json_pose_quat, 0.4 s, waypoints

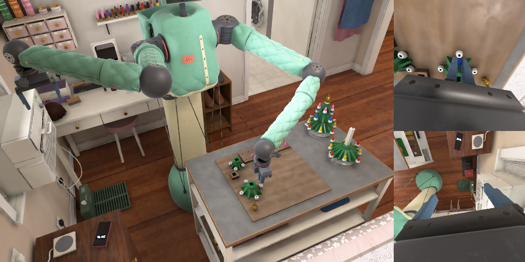R 290 -753 1393, 0 0 -100, 0 -100 0, 110. L 743 11 872, 0 0 -100, 96 -27 0, 10. Base. Camera 1425 -605 1977, -70 31 -65, 47 88 -9
{"right": {"position": [0.290, -0.753, 1.393], "rotation": [0.001, -1.000, 0.000, 0.001], "gripper": 0.110}, "left": {"position": [0.743, 0.011, 0.872], "rotation": [0.002, -0.798, -0.603, 0.001], "gripper": 0.010}, "base": [0.000, 0.000, 0.000]}

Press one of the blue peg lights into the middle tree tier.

{"right": {"position": [0.290, -0.752, 1.393], "rotation": [0.001, -1.000, 0.000, 0.000]}, "left": {"position": [0.743, 0.011, 0.850], "rotation": [-0.001, -0.799, -0.601, 0.000], "gripper": 0.000}, "base": [0.000, 0.001, 0.000]}
